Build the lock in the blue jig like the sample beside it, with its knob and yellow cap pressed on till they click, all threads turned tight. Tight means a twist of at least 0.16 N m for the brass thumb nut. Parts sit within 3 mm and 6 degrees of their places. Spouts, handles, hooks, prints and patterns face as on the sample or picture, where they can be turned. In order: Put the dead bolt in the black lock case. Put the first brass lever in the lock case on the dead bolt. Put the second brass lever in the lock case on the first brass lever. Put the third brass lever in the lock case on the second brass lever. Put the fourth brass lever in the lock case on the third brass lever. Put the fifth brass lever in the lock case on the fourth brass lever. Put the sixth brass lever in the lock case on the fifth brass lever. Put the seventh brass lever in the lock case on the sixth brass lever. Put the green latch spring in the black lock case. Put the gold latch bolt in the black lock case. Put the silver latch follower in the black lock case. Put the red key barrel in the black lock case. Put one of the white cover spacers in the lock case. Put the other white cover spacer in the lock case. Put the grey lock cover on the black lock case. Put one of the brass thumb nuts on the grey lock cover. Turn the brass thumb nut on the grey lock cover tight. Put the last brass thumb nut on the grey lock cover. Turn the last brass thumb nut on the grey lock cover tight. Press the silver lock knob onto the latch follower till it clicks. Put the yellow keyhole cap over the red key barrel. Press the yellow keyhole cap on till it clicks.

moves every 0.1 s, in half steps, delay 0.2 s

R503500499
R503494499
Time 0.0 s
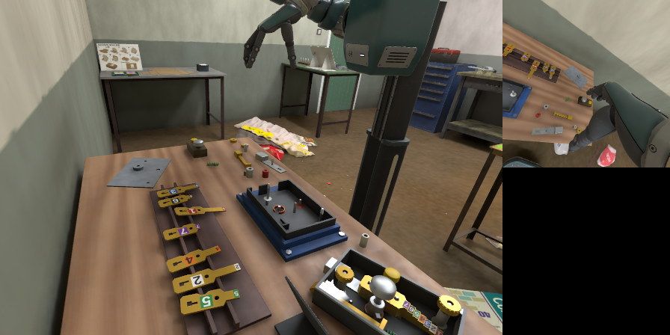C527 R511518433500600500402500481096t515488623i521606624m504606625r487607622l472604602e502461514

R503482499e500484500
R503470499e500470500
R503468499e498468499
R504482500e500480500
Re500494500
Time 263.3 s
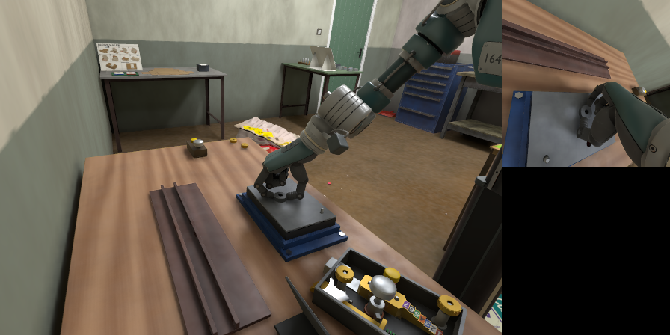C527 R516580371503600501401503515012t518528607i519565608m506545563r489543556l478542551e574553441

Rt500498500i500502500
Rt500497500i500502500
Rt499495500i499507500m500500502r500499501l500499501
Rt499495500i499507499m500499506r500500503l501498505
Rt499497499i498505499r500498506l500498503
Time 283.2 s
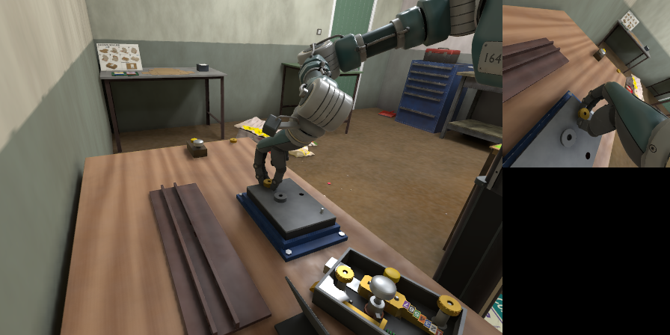C527 R511576381499600500439500579017t517530624i525561626m507563625r490543556l478542551e544518442

R504494500500496500500t499500500i500499500m501500500
R504492501t500499500i501500500m501501500e494488504
R502488501500496500500t500498500i500501500m500502500e492482503
R501488498500470500500t500498500i500502500m500503500e488462519
R501490498500426500500t500497500i499503500m500504500e493448553
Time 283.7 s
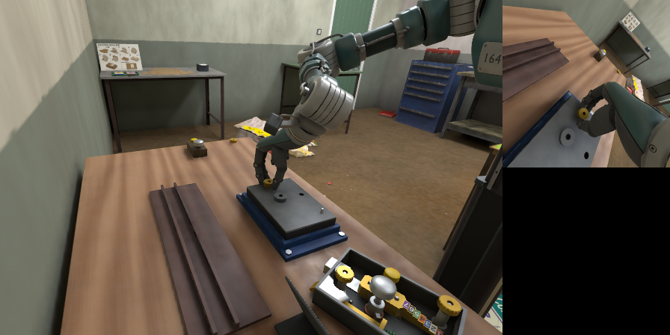C527 R511575382499600500438500578020t517528625i525563626m507564625r490543556l478542551e544517442

R502494501500394500500t499496500i499508499m500505500r500499504l500499501e506452584
R504496501500382500500i499506499m500503500l501498505
R503498499500380500500t499498500r501497505l500498504
R503498497500380500500i500501500r500499505l501498506e529458591
R501498496499382502500r500499505
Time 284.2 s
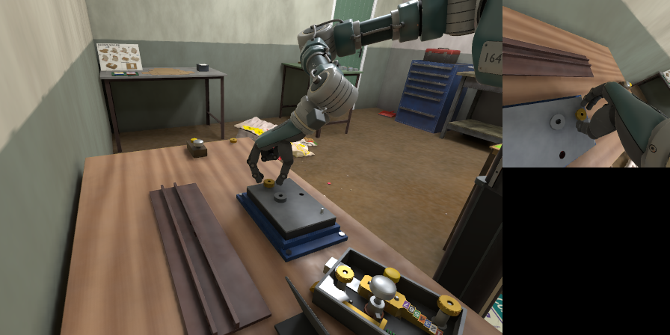C527 R511573382500600500402500517030t516524625i524570625m507570625r490542560l478540554e544507456

R503500497499384502500r500500504l501499504e522448560
R503500499500396500500
R501496498498418499500
R499496497497436501500e494450500
R501498498497442501500
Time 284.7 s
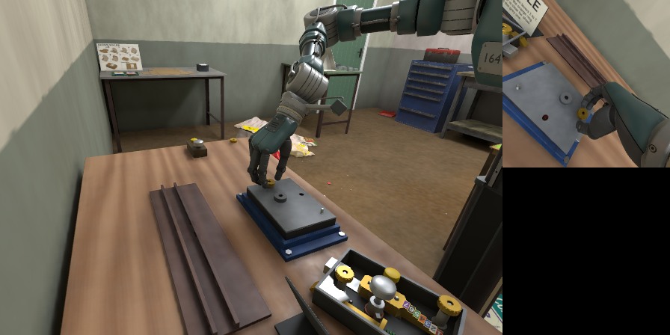C527 R511574382499600501429501429031t516524625i524570625m507570625r490540566l479539559e549496473

R503498499500446500500
R501498498500450500500e488476482
R501498496500452500500e499516497
R503500497500450500500e509554510
R504498500500450500500
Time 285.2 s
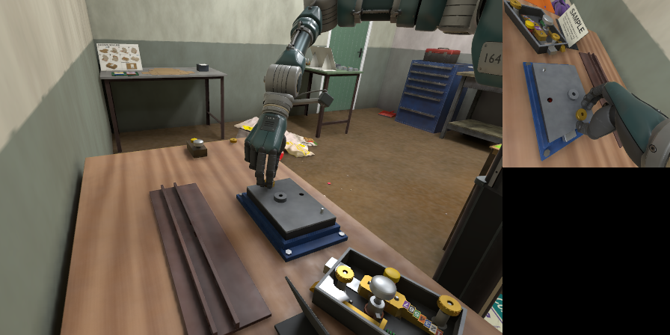C527 R510574382499600500469500405031t516524625i524570625m507570625r490540566l479539559e547484470

R504502500500442500500
R503498497500424500500
R504498495500406500500
R503498497500394500500
R503500497499386502500e465520407
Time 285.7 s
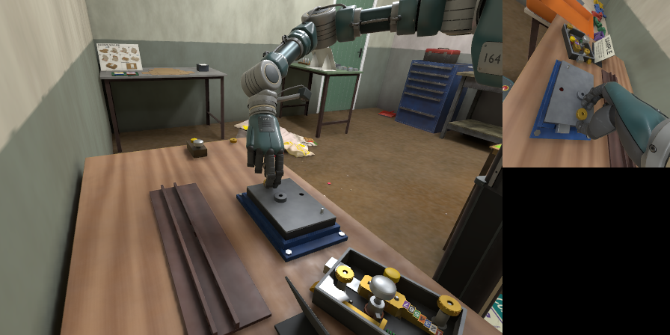C527 R511574382499600500514501401031t516524625i524570625m507570625r490540566l479539559e547496468

R503500497500382500500
R503498497502380501500e469500385
R504498500502380501500
R504498501501380503500e482488397
R504500501503380503500
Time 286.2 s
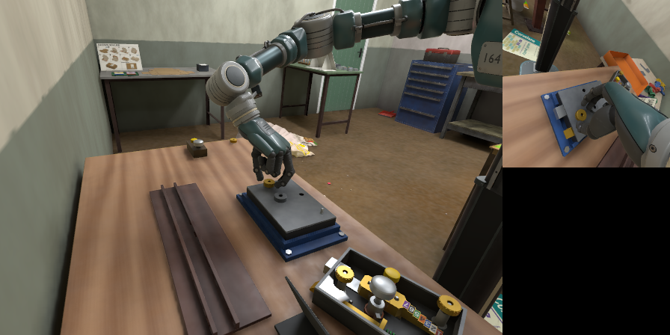C527 R511573381500600499594500465031t516524625i524570625m507570625r490540566l479539559e539501446

R501500503503380503500
R499504502503380503500e495482436
R499508502503388503500
R500504500503426503500
hold
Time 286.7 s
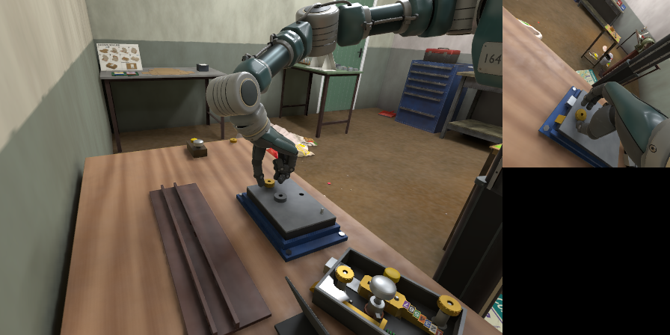C527 R511574381500600498579501562031t516524625i524570625m507570625r490540566l479539559e536498426

hold
hold
R503500499500500500500
hold
hold
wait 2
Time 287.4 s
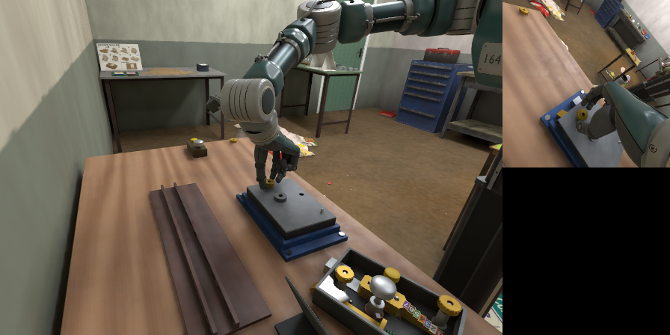C527 R511575381500600499563501578031t516524625i524570625m507570625r490540566l479539559e536496424

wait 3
R502502501502498501500t499506500i500496500m500495500
R502504501
Ri500495500
Rt500500499i500495500m500496500
Rt500503499i500499500m500499500
R504500500500506500500t501512497i499497499m499496499r500500499l500501499
R503500499500544500500t502522493i499493497m499492496r500500497l500500498e502510501
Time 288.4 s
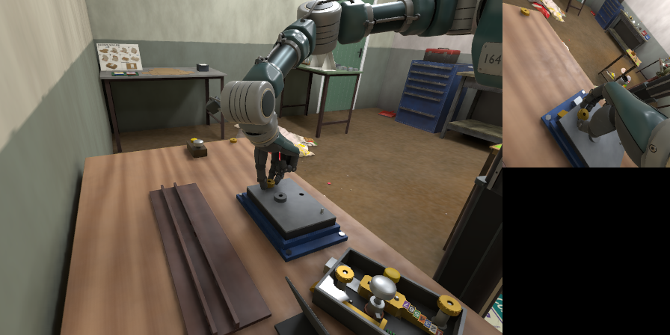C527 R511575382499600500562500578022t515527625i524564625m507564625r490540566l479539559e536496423

R503500499500588500500t503529489i498489496m499489495l501500497
R504500501500614500500r500500497l501500497
R504498501500620500500i498490497m500488495r500500497e504520555
R504498500500622500500r500500497l501501498
R504498500499622502500t503526490r500500497l500500498e510512590
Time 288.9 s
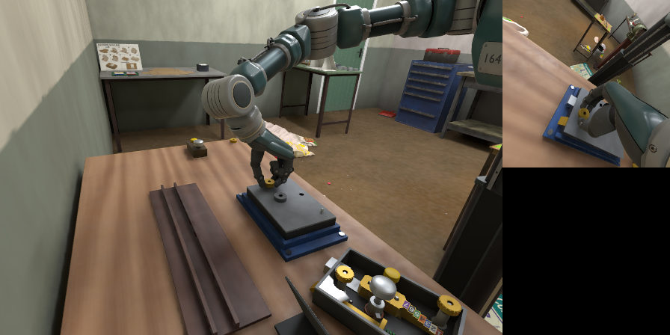C527 R511575381499600500595501531016t515531624i523562624m506562624r490540562l479539556e537500427

R504498500497620501500t503525491r500500497l500500498
R504498500497620501500e526502611
R502498501498622499500t502522492i499492497m499490495r500501497l500501498
R503498499498620499500t502520493i499493498m499490496e534486601
R503500499497612501500t502519494m499491496
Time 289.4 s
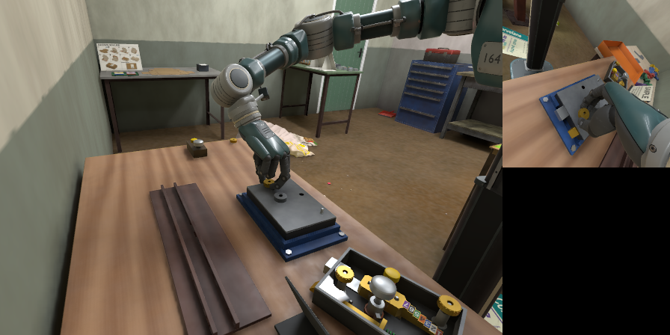C527 R511575382499600501575502434016t515531624i523562624m507563624r490540559l479539553e540502450

R503498499499604502500t502518494r499501499l500501499e525462568
R503498499499590502500
R501500498497572501500r499501499l500501499e506454524
R501500498497558501500
R502498501500552500500t502521493i499491497m500490496r500502499e499464504
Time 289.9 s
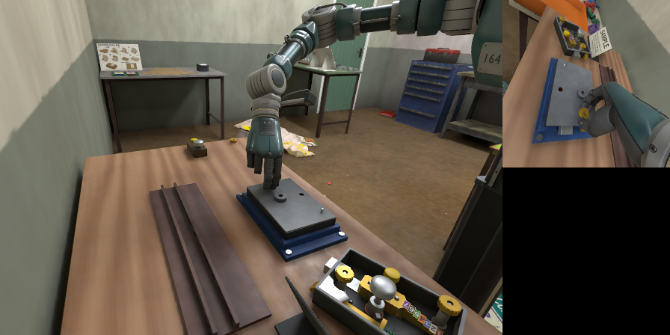C527 R511575382499600501498501400016t515531624i523563625m506563624r490542556l478541551e547495469

R503500499500552500500t501522492m500489495e505488510
R503500499500556500500i499490496e516528521
R503500497500560500500i499491497e524562526
R503500499500562500500e528580522
R503500499499568502500e528586511
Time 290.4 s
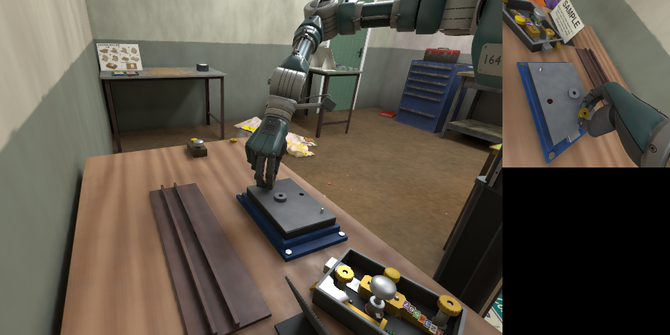C527 R511575382499600501453500412016t515532624i524562624m506563624r490543556l478541551e548490472

R501500498501588503500
R500498500501598503500
R500498500499568502500
R500498500499528502500
hold
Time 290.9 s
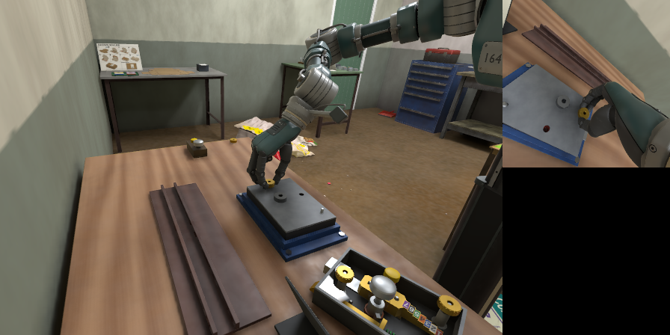C527 R511575382499600500407499462016t515532624i524563624m506563624r490543556l478541551e553509472

hold
R500500500501544498500
R500500500501590498500t503521492i498491497
R500500500500616500500
R500498500502618501500e482550401
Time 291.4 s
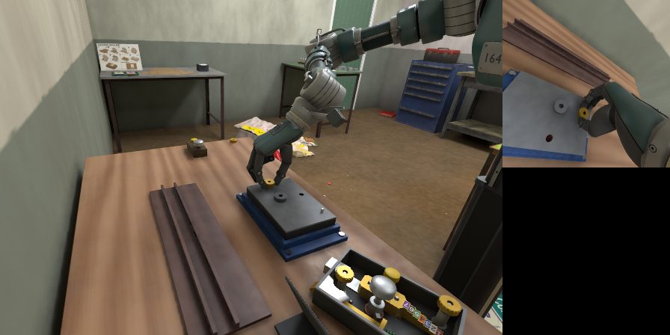C527 R511575382499600500401499485016t515532624i524563624m506563624r490543556l478541551e552513469

R500498500502620501500
R502498501502614501500e491538400
R504498501502574501500t502523491m499490496
R502498501503532499500
hold
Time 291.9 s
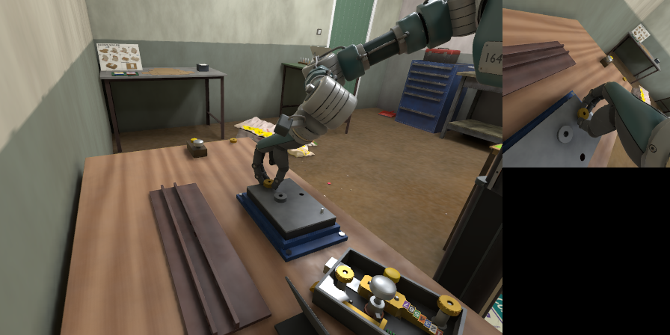C527 R511575381499600499433500574016t516531624i524562624m506562624r490543556l478541551e549526445

hold
R501498503500496500500t501518494i499493498m500492497
Rt500506498i500498499m500497499
R503494503t500499500i500501500m500501500
R502492501502490501500t500499500i500502500m500502500
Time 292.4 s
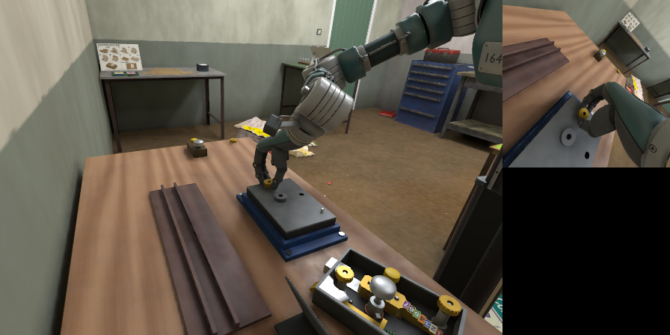C527 R511575381499600500438500578016t516531624i524562624m506562624r490543556l478541551e549527442

R502490501500452500500t500499500i500502500m500503500
R500490500501412498500t500500499i500503500m500503500e497458576
R502492501501386498500t500498499i500503500m500504500e502446600
R503496499500380500500e512444603
R503500497500378500500
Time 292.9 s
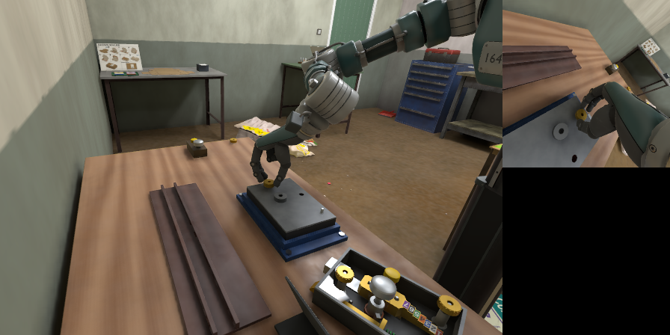C527 R511574382499600500413499549023t516527624i524565624m506565624r490543556l478541551e549523449

R503500497500380500500t499498501i500502501m500502501r500498504l500500503
R505500498500382500500i500502501l500499503e523442575
R506498496498384499500i500502501r500498507l501498506e511430556
R503496497498400499500i500501500m501501500l500499504
R501496496498418499500i500501500r500500502l500500503e492444514
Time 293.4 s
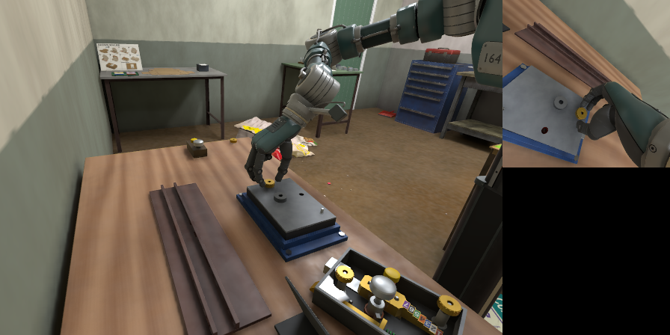C527 R511574382499600502413500451029t515524624i524568625m506569625r490541559l478541553e553510472

R501498496498428499500r500500502l500500502
R501498498498432499500r500500502
R500498500498436499500
R501498498497436501500r500500502l501500501
R503498497500436500500e490510481
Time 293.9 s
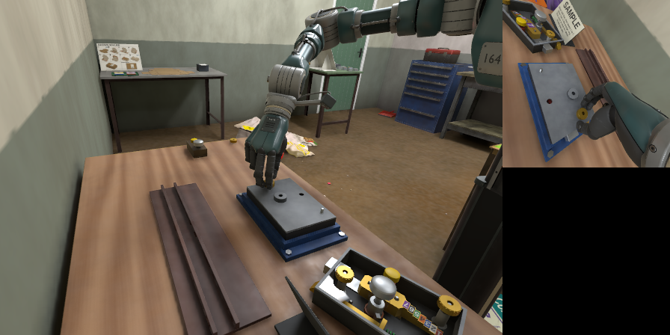C527 R511574382500600501463501407030t515524624i524569625m507570625r490541564l478540558e551497475

R504498495500426500500r500499501
R503498497500412500500r500499501l500499501e480526456
R506500496498400499500
R503498497500390500500
R503498497500384500500e462512399
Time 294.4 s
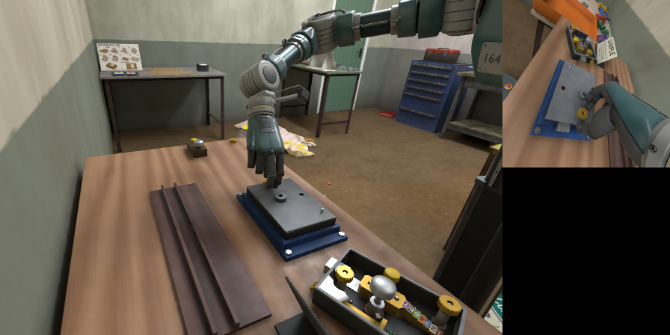C527 R511574382499600501527501404030t515524624i524569625m507570625r490540566l479539559e548500468

R503498497500380500500
R503498497502380501500e469496385
R504500500502380501500
R502498501502382501500e484486397
R504500501502382501500
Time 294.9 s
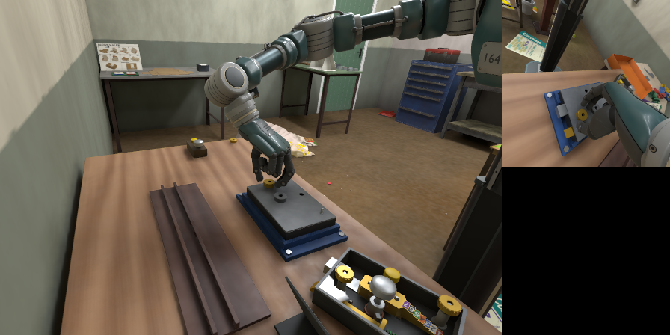C527 R511574381499600499596500471030t515524624i524569625m507570625r490540566l478539560e539503445

R502500501503380503500
R502506501503380503500e496482445
R500506500503398503500
R500504500502440501500
R502500501502478501500
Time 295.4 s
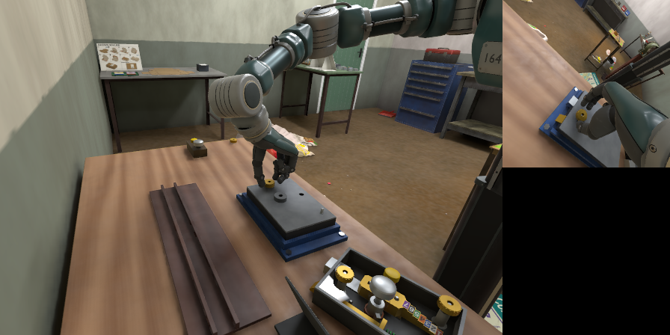C527 R511574382500600499575501566030t515524624i524569625m507570625r490540566l478539560e537499426

R502500501
hold
hold
hold
R503502499t500504500i500496500m500496500
R503504499500498500500t500505500i500495500
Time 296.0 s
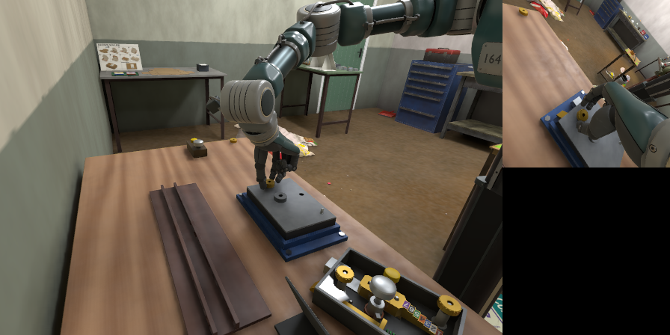C527 R511575382500600500563500578030t515524624i524569625m507570625r490540566l478539560e536498424

Rm500495500
Rt500499500i500496500m500495500
Rt500506498i499498499m499498499r500500499
R503498499500508500500t501516496i499494498m499495498r500500497l501501498
R503498499499546502500t502526491i498490496m499492495
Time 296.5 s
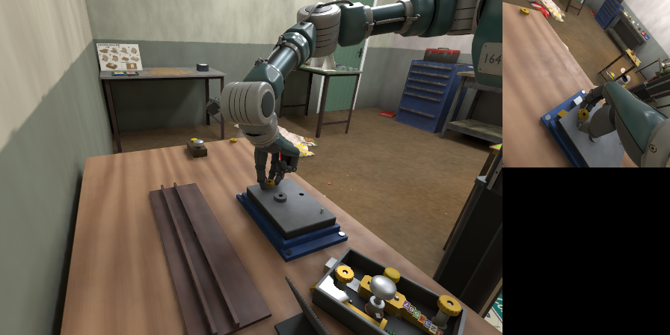C527 R511576382500600500562500578022t515526625i524564625m507563625r490540566l478539560e537498424

R503500499499588502500t503527490i498490496m500491496r500500497l501501497e502516516
R504500501500614500500t503526490i498487496m500490496r500500497l501500497
R504498501500620500500r500500497
R504498501498620499500r500500497l500500498e506516573
R504498501498620499500t504525491r500500497l500500498
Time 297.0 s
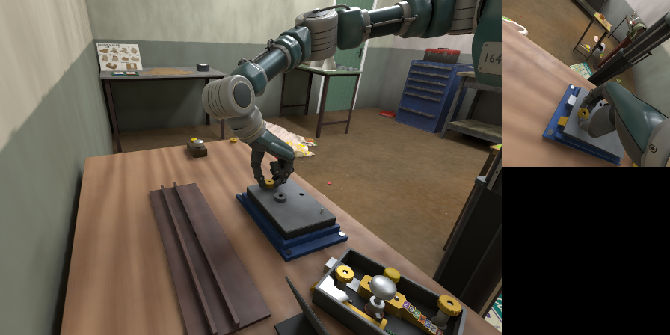C527 R511576381499600500595501530016t514531624i523562624m506561623r490540562l479540556e537501427

R504498501500620500500t505524492i498489497m499492497l500500498
R504498501500622500500t505522492i498490496r500501497l500501498e527508609
R502500501499622502500t505519494i499491497m500493498l500501498
R502500501497620501500t504517495i499492498m500494498e537492604
R504498501497614501500t504515495i499491497m500495498r500501499l500501499
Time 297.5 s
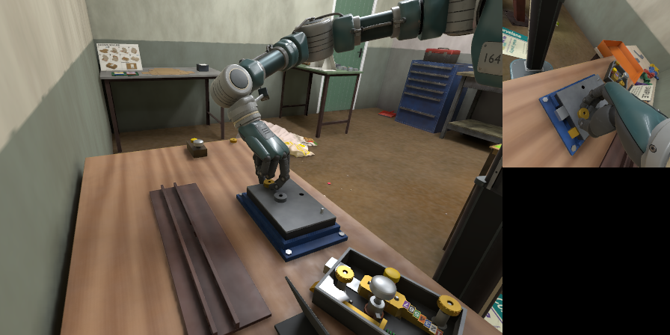C527 R511576381499600501575501434016t514531624i523562625m505562624r490540558l479540553e541504450

R502500501498608499500t503514496m500495498l500501499e527460570
R503500499498588499500t503513496i498491497r499501499e510444540
R503498499499564502500t503514496m500494498r499501499e498436516
R503500499499546502500t503518494i498489496m500493497r499502499e493442502
R503500499500540500500
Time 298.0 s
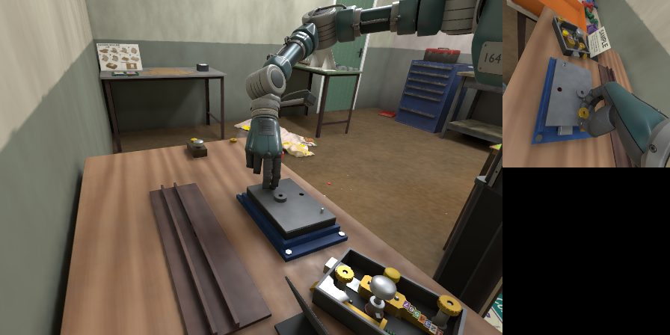C527 R511576382499600500497500400016t515531624i523563625m506562624r490541556l478542551e548496469

R503500499500538500500t502520493i499487496m500492497e487444484
R503498499500538500500t502522492m500491497
R504498500500538500500i498487496
R507500498500542500500
R507500498500548500500t503520493i497488496m499492497
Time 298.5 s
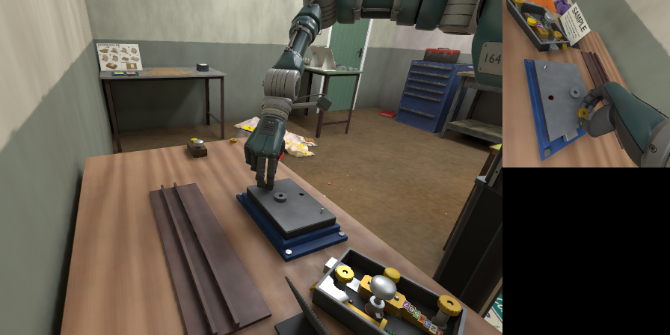C527 R510576382499600500464500407016t515531624i524563625m506561624r490543556l478542551e545482467

R504500500500550500500t503518494i498489497m499493497
R503500499500550500500t503517495e510544512
R503500499502564501500t503516496i499489497m500494498
R503500499502590501500t502514496i499490497
R503500499500610500500t502514496i499492497m500495498e488560459
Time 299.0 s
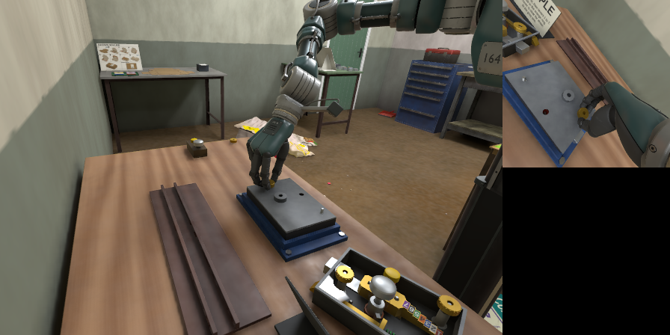C527 R511575382499600500430499429016t515531624i524563625m505561624r489543556l478542551e548490471

R503500499500620500500t502511497i498493498m500496499
R503500499500620500500t501509497i498494498m500497499e472548416
R503500499502620501500m500498499
R503500499502620501500t501508498e481548405
R503500499502620501500t501511497i499493498
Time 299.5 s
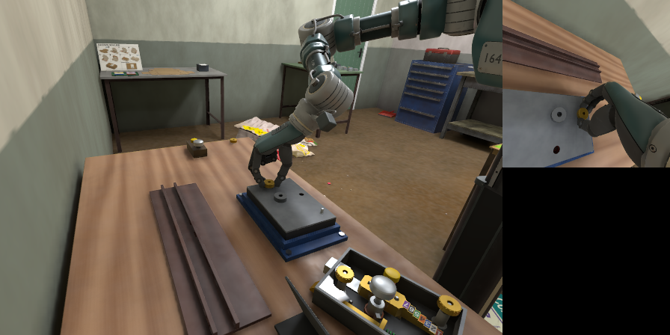C527 R511575382499600499401499516017t515530624i523563625m506561625r489543556l478542551e545504460

R503500499502596501500t502516495i499491497m500495498
R504500500501552498500t502518494i499491497
R502500501501516498500t503518495m500494498
Ri498490497
hold
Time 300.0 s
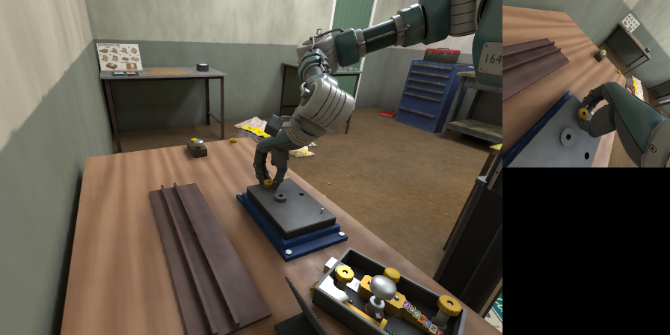C527 R511576381499600500438500578016t515530624i524562625m506561624r489543556l478542551e542514442

Rt502514496i499493498m500496498
Rt500505499i500498500m500499500
R502498501500498500500t500499500i500501500m500501500
R502496501t500499500i500501500m500502500e497492501
R503492499500492500500t500499500i500502500m500502500e496486505
R503490499500454500500t500499500i500503500m500503500e497472531
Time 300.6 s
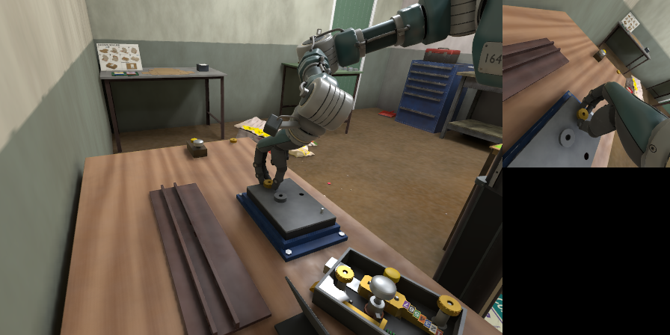C527 R511575382499600500437499578019t515528625i524563625m506561624r489543556l478542551e542514442

R503490499500412500500t500496499i500505500m500506500r500499501l500499501e503460565
R502494501500388500500i500505500m500506501r500499502l500500503e509452587
R503496499500382500500t500497500i500504500m500505501r500498506l500499503
R503498497500380500500r500499504l501498506
R503498497500380500500m500502500r500499507e529452586
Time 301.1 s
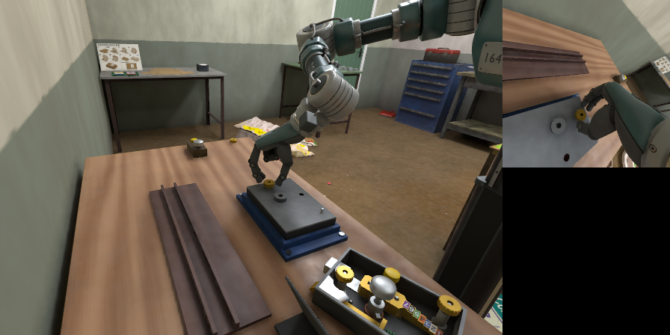C527 R511574382499600500405499530029t515524624i524568625m506568625r490542557l478541553e543507453

R503500497500382500500l500500503
R503498497500388500500r500499504l500500502e517442550
R501498496498408499500r500500502
R499496497498430499500
R501498496498444499500l501500501
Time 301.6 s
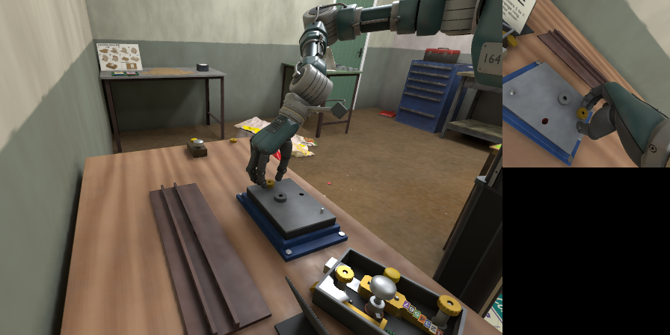C527 R511574382499600502418500443031t515523625i524569625m506570625r490540565l478540558e548495471

R503498497498448499500e483442478
R503498499500452500500
R498498499499456502500
R501500498500458500500e499518502
R503500497500458500500e513558522
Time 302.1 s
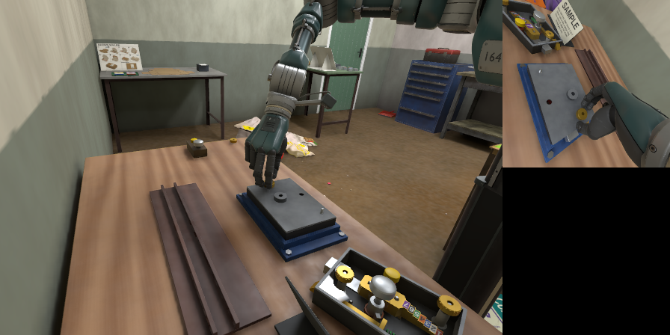C527 R511574382499600501461500408032t515523625i524569625m506570625r490540566l479539559e546481468

R506500500500458500500e515574523
R504498500500458500500
R505500498500446500500
R501496496500426500500
R503500497500406500500
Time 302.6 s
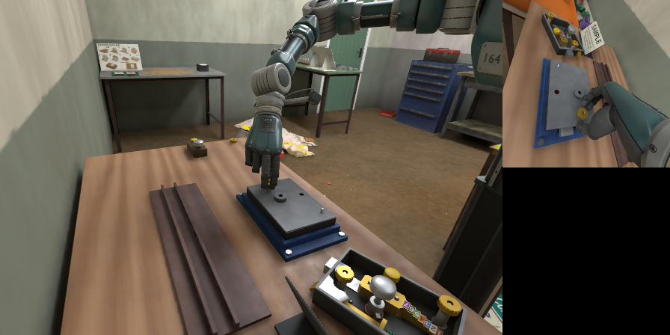C527 R511574382499600500496500400032t515523625i524569625m506570625r490541566l479539559e547490470

R503500497500392500500e468530421
R503500497500386500500
R503498497502382501500
R505500498502380501500e471504386
R504500500502380501500
